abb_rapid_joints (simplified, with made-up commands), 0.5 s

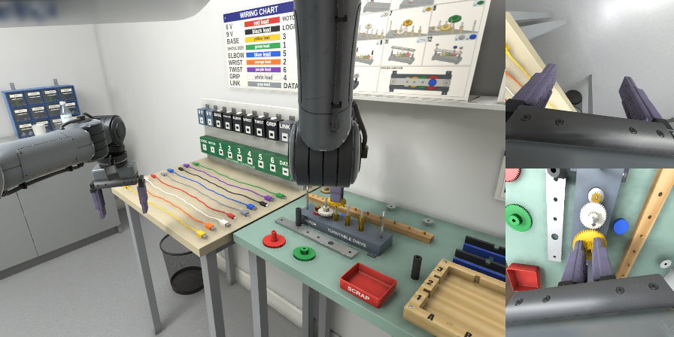R joints 8 3 23 82 25 -91 79, 426 -447 885, 0 1 -100, 80 -60 0, 14. L joints 11 -4 -17 80 2 -92 16, 481 108 896, 0 0 -100, 0 100 0, 94. Torso joints 609. Base. Camera -295 -109 1261, 93 -15 -35, -18 -98 -5
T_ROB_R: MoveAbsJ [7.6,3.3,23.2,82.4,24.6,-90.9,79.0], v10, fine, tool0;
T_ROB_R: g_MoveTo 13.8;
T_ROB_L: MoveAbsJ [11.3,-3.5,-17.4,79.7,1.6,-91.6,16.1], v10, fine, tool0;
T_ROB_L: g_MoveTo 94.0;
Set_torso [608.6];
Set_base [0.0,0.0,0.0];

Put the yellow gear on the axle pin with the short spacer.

T_ROB_R: MoveAbsJ [8.8,2.2,25.0,77.7,23.8,-86.5,78.2], v60, fine, tool0;
T_ROB_R: g_MoveTo 0.3;
